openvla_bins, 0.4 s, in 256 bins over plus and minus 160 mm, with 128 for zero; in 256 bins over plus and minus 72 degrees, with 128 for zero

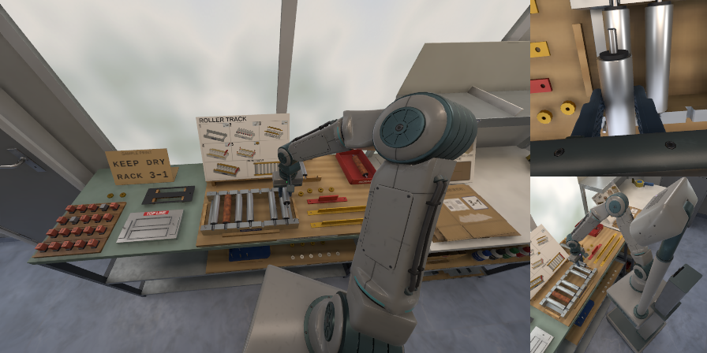R 85 73 752, 0 67 74, -100 6 -5, 31. Base. Head 18 48. Camera 734, 0 -67 -74

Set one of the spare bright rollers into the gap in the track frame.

67 156 114 128 128 128 0 128 128 128 128 128
